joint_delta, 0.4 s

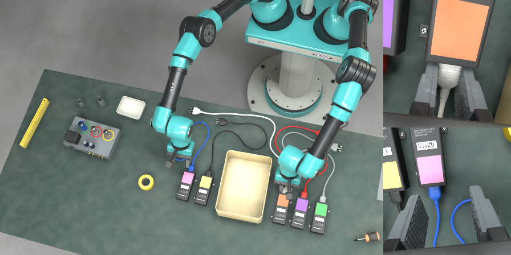R joints 7 55 50 160 -53 -7, 857 -286 125, 36 0 -93, 9 -99 4, 50. L joints -3 59 63 147 -42 25, 818 127 21, 34 3 -94, 6 -100 -1, 22. Camera 1394 164 2053, -33 -22 -92, -32 94 -11

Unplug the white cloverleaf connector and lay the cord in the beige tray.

R500500499500500500500 L497482543485520523478
